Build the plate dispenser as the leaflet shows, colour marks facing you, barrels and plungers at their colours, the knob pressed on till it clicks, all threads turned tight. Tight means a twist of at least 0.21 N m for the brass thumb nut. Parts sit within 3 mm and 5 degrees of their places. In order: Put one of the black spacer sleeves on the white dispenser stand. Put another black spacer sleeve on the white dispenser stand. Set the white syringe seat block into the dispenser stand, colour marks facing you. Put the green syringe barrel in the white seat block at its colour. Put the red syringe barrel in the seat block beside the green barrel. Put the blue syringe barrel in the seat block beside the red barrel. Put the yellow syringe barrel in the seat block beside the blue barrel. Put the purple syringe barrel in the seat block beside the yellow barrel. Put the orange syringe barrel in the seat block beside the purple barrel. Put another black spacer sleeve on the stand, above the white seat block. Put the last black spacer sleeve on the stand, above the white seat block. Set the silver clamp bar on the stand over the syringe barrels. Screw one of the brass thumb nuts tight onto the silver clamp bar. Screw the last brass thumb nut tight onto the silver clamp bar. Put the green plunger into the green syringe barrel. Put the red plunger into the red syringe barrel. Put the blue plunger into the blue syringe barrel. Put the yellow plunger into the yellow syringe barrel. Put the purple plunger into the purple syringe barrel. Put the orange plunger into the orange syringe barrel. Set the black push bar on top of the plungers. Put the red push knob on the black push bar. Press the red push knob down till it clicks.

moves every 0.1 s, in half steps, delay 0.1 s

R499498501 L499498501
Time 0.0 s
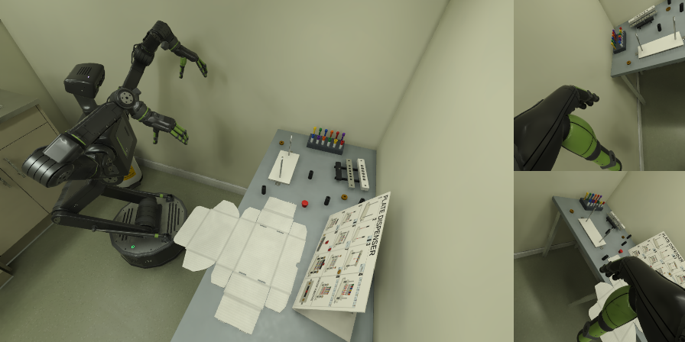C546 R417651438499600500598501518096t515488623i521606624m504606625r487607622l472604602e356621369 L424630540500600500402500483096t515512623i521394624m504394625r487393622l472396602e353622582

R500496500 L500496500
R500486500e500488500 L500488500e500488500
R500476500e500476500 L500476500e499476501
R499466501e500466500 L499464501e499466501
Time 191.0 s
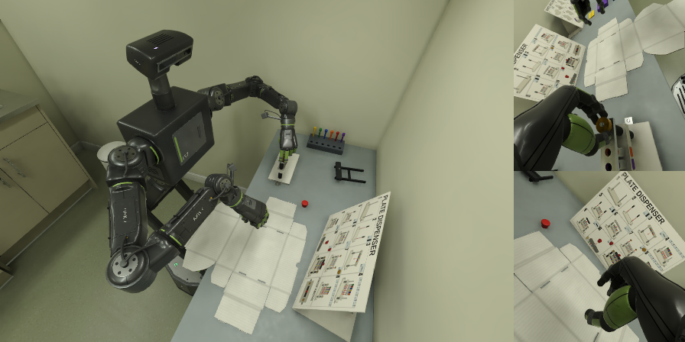C546 R501680364499600500599501489027t515517624i515576625m506543574r490540566l479539559e431639305 L534685452500600499507501600018t517471624i524436626m505439624r490457556l478458551e500647539

L497496500500538500500
L497496500500538500500
L494496500501536499500
L494496500501522499500
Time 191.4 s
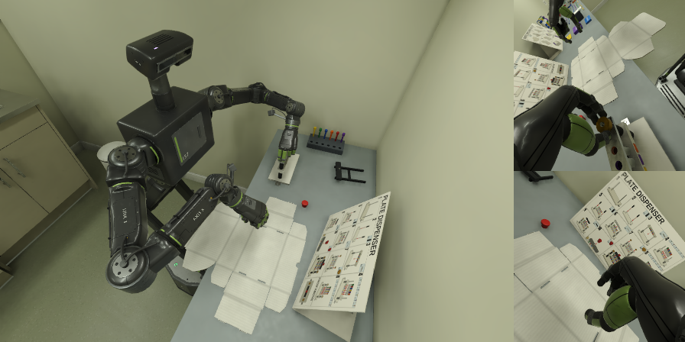C546 R501680364499600500599501489027t515517624i515576625m506543574r490540566l479539559e431639305 L534685452500600498535502594017t517470624i523435626m505440624r490457556l478458551e504653533

Lt495479493i499516495m501507497
hold
hold
L494498503501514501500
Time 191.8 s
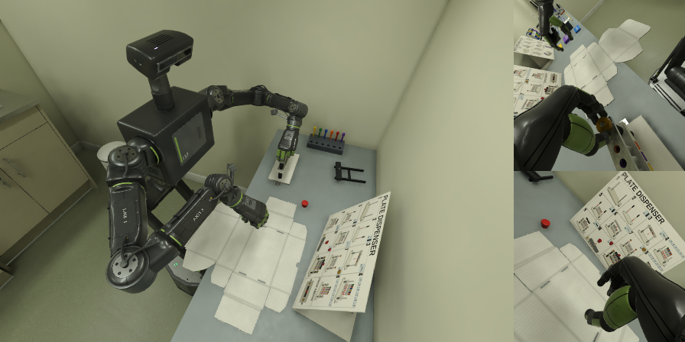C546 R501680364499600500599501489027t515517624i515576625m506543574r490540566l479539559e431639305 L534685451500600499540501592017t517471624i525436626m506440625r490457556l478458551e504653533

L493498505503524500500
L492498503501526499500
L492498503500528500500
L493498505501528501500t494479492
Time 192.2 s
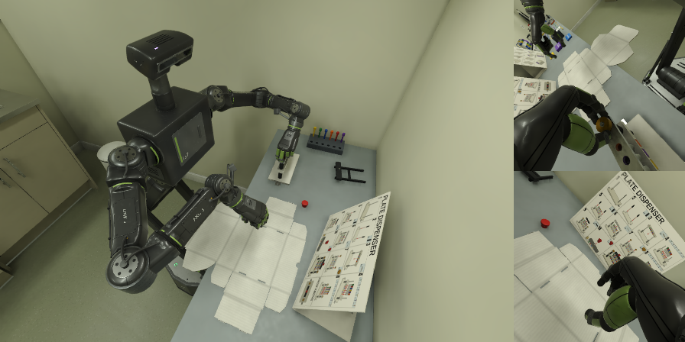C546 R501680364499600500599501489027t515517624i515576625m506543574r490540566l479539559e431639305 L534685451500600498556501583017t517470624i525437626m506439625r490457556l478458551e507655529

L494498503503526500500
L494498503503518500500
hold
L493498505
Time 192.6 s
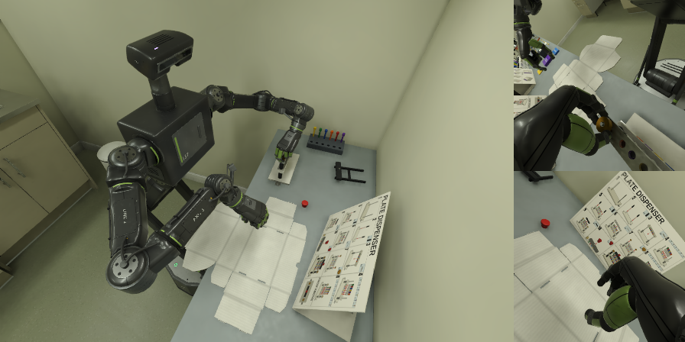C546 R501680364499600500599501489027t515517624i515576625m506543574r490540566l479539559e431639305 L534685451500600499566500575017t517470624i525437626m505440625r490457556l478458551e510657525

Lt493479493
L493498505500502500500
L492498506500510500500
L490498508501518501500
L492498506501520501500
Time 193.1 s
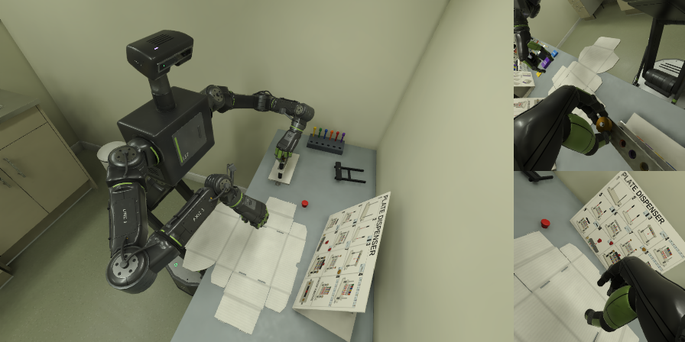C546 R501680364499600500599501489027t515517624i515576625m506543574r490540566l479539559e431639305 L533685452500600498571501571017t514471624i525438625m505439625r490457556l478458551e510657524

L493498505503520500500
L493498505503514500500
hold
hold
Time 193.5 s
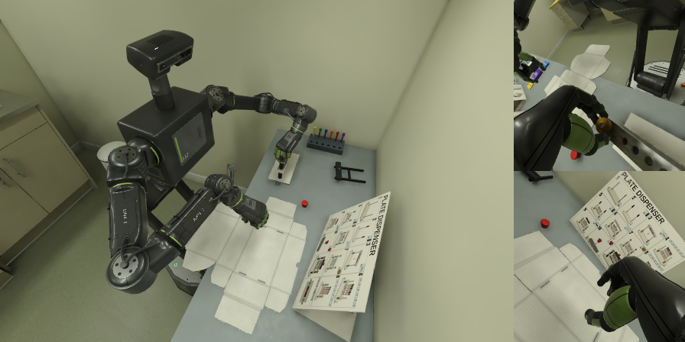C546 R501680364499600500599501489027t515517624i515576625m506543574r490540566l479539559e431639305 L533685451500600499577501564017t515471624i525438625m505439625r490457556l478458551e512658522

L493498507501510501500
L493498507501518501500e509496490
L493500507503522500500e512490489
L493500507501520499500t494477491i497512495e512484492
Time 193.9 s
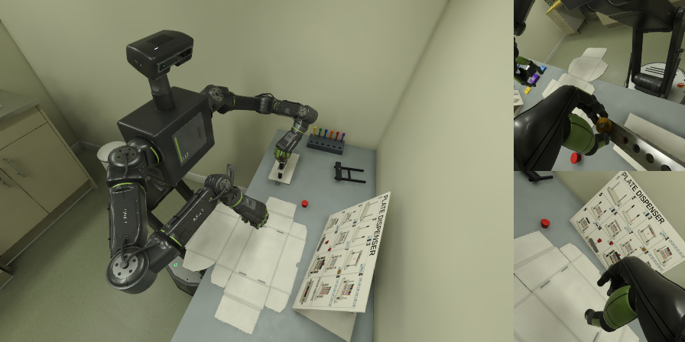C546 R501680364499600500599501489027t515517624i515576625m506543574r490540566l479539559e431639305 L533685452500600499583501556017t514471624i524440625m506437625r490457556l478458551e513657521

L497498503500512500500e508490494
Li498509497
hold
hold
